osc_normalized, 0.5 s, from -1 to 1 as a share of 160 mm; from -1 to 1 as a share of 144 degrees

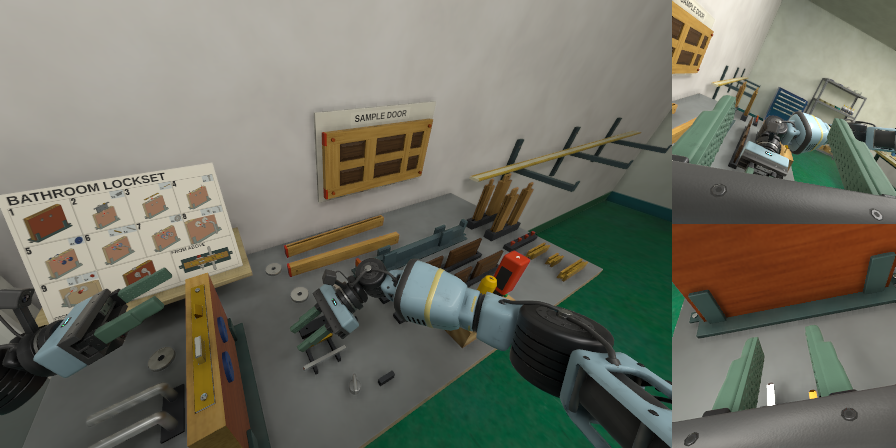R 432 92 925, -43 78 -45, 86 50 4, 36. L 378 288 1135, 52 -81 27, -85 -47 23, 78. Base. Head 2 35. Camera 140 3 1429, 82 3 -57, 3 -100 0

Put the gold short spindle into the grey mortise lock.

[0.284, -0.287, -0.231, -0.098, -0.043, -0.001, 0.34, 0.582, -0.221, 0.309, -0.056, 0.032, -0.009, -0.41, 0.000, 0.000, 0.000, 0.000, 0.000]
